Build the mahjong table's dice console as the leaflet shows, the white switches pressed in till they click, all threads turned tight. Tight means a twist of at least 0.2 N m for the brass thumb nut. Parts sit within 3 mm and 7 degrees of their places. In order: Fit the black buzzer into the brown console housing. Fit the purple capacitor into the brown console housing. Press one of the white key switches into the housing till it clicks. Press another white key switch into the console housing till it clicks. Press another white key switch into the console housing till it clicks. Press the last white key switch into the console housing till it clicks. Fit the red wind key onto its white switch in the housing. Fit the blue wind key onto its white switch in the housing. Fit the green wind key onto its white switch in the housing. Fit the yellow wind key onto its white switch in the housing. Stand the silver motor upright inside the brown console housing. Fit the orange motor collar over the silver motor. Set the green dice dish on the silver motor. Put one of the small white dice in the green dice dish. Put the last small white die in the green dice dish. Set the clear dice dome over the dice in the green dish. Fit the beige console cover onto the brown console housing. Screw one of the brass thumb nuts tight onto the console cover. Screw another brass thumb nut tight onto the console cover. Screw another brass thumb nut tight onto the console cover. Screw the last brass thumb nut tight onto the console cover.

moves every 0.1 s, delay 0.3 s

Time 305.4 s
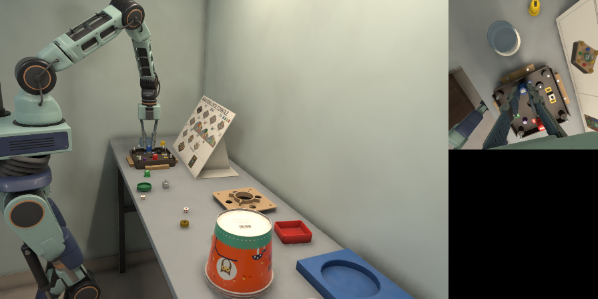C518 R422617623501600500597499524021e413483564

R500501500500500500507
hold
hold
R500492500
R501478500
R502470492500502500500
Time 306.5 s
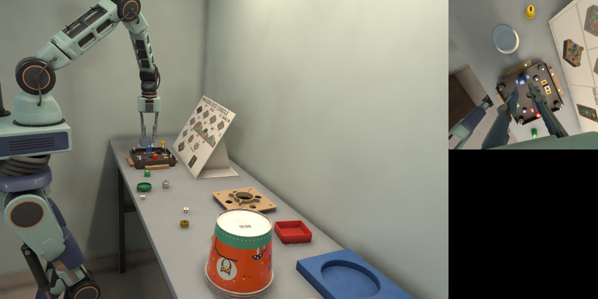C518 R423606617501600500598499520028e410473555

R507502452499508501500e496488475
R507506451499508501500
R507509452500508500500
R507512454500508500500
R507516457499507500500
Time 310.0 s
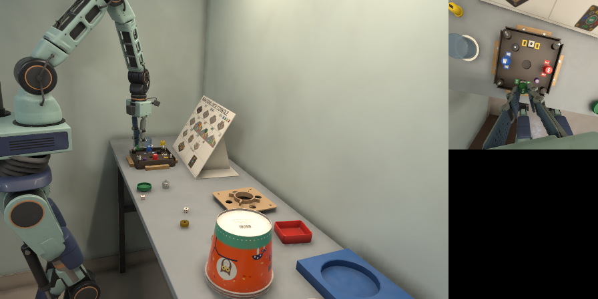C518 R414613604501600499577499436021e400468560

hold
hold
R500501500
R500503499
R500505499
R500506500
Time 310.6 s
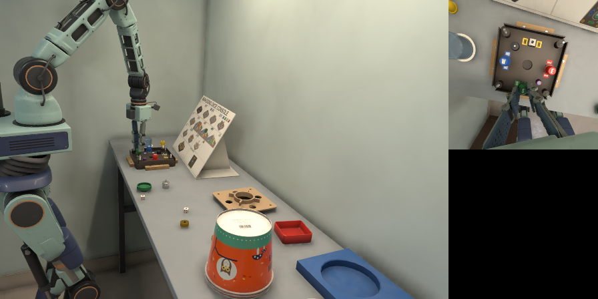C518 R414614604501600499577499436021e401469561

R500506500
R500506500
R500504500
hold
hold
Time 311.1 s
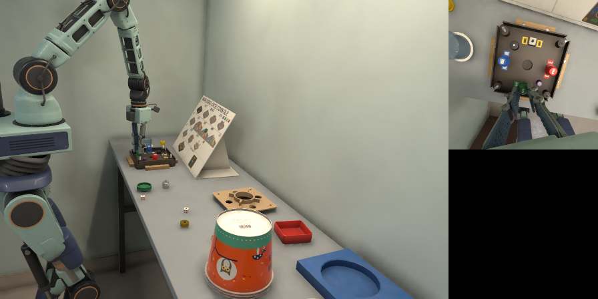C518 R414617604500600499577499436021e402471563

R500500500
hold
hold
hold
R500500500500500500510
R500500500500500500507
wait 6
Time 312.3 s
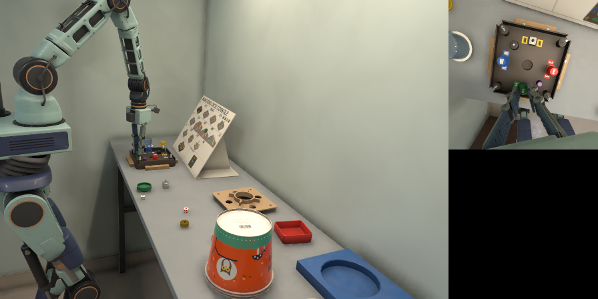C518 R414617603501600499577499436025e402471563

R500495500
R500482500
R502473505500499500500
R505473518500497500500
R508479533500496500508
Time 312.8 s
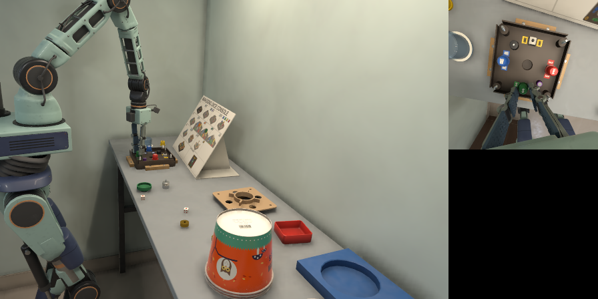C518 R414613604501600499577499436028e400469561

R511487542500495500500
R512493547500494500500
R512498548500494500500
R512501548500495500500
R512502548501495500500
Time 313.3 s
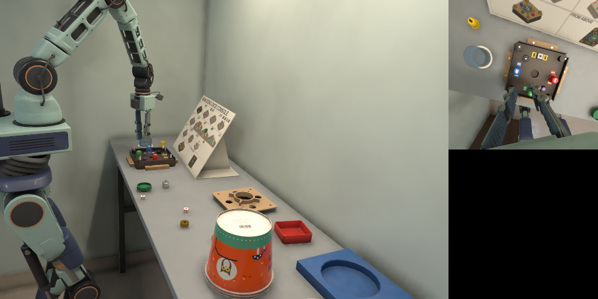C518 R418604618501600500581499442036e401471563

R512504548501495500500
R513507547501495499500
R512509548501495499500
R512511548501495499500
R512515545501495499500
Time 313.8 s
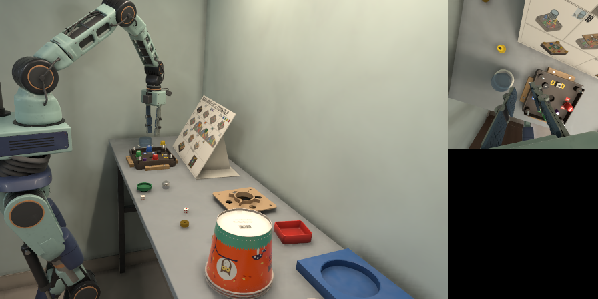C518 R424604644500600499587500450036e405487578

R511520540501496499500
R509523530501497499500
R505523516501498499500
R503518505
R501509501
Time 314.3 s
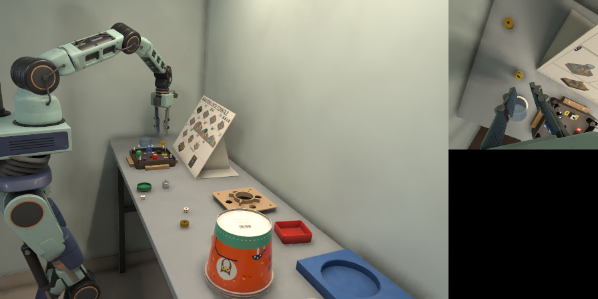C518 R430614669500600499591499458036e403512593

hold
hold
hold
hold
R499506500
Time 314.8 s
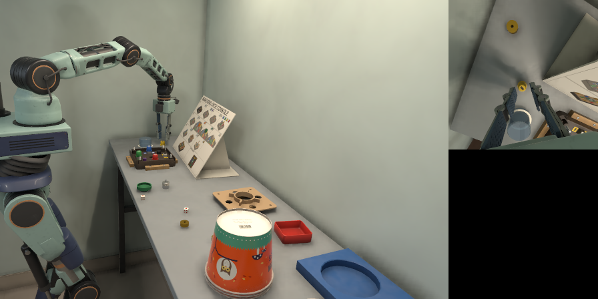C518 R431619671501600500591499459036e403516594

R498512501
R498514501
R499511501500500500481
R499506501
hold
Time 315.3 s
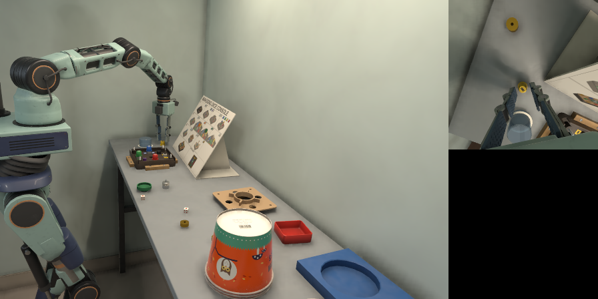C518 R430623671501600499591499459036e403519595

R500500500
R501498499
R502486496500503500500
R502473489500508500495
R505468475500517500500e509457479
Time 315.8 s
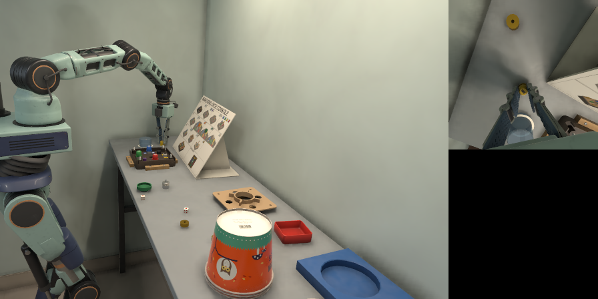C518 R430624671501600499591499459021e403520595

R507471460500526501500
R509477452500529501500
R509482449500529501500
R509487449499529501500
R510490447499529501500
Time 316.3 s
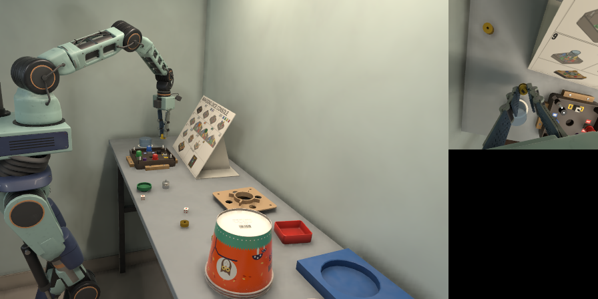C518 R434609653501600501568500426021e406497584

R510494447499529500500
R510498448499529500500
R509505451499528501500
R508513459499525501500
R505519474499516500500
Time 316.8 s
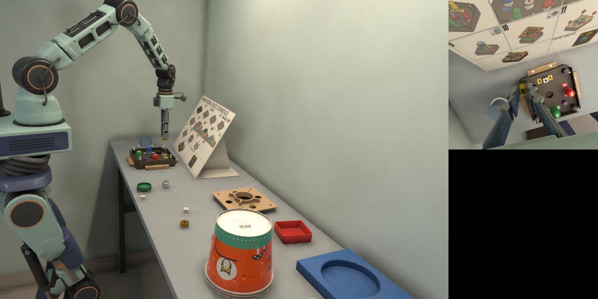C518 R439605625501600501519500402021e405478569

R502520490
R500514499
hold
hold
hold
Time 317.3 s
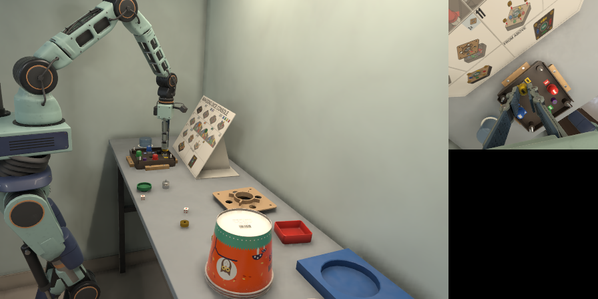C518 R441614615500600499500499400021e407479567

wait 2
R500502500500501500500
R500504500500502500500
R500506500
R500506500e504504499
R500505500
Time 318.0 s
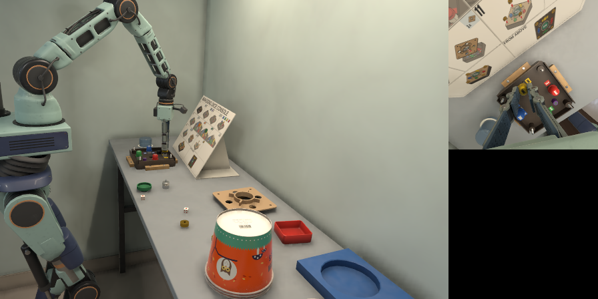C518 R441614615501600500499500400021e407479568

R500505500
hold
hold
R500501500
hold
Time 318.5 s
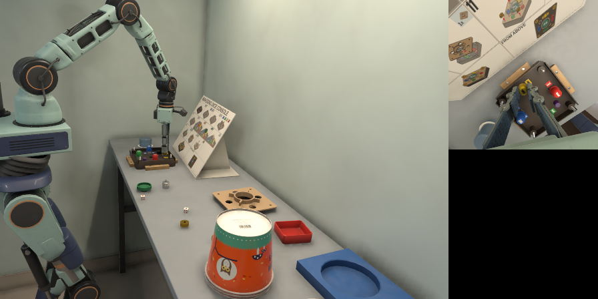C518 R441617615501600499498499400021e408481568

R500501500500500500510
R500501500500500500507
hold
hold
R500497500
R500485500
